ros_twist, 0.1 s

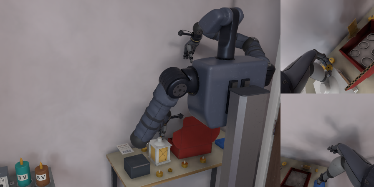R 551 -123 1378, 0 0 -100, 98 -20 0, 96, tips 15 -12 123, 21 106 124, 4 106 125, -13 107 122, -28 104 102. L 492 67 915, 0 0 -100, -98 19 0, 15, tips 15 -31 124, 24 -62 125, 6 -61 125, -10 -43 56, -22 -42 51. Camera -878 737 1721, 88 -34 -33, -36 -93 0

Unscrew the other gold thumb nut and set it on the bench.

right_twist: {linear: {x: 0.000, y: 0.000, z: 0.000}, angular: {x: 0.00, y: 0.00, z: 0.00}}
right_gripper: {position: 0.096}
right_thumb: {thumb_x: 0.000, thumb_y: 0.000, thumb_z: 0.000}
right_index: {index_x: 0.000, index_y: 0.000, index_z: 0.000}
right_middle: {middle_x: 0.000, middle_y: 0.000, middle_z: 0.000}
right_ring: {ring_x: 0.000, ring_y: 0.000, ring_z: 0.000}
right_little: {little_x: 0.000, little_y: 0.000, little_z: 0.000}
left_twist: {linear: {x: 0.000, y: 0.000, z: 0.000}, angular: {x: 0.00, y: 0.00, z: 0.00}}
left_gripper: {position: 0.001}
left_thumb: {thumb_x: -0.006, thumb_y: 0.059, thumb_z: 0.025}
left_index: {index_x: 0.005, index_y: -0.027, index_z: 0.012}
left_middle: {middle_x: 0.002, middle_y: -0.034, middle_z: 0.020}
left_ring: {ring_x: 0.000, ring_y: 0.000, ring_z: 0.000}
left_little: {little_x: 0.000, little_y: 0.000, little_z: 0.000}
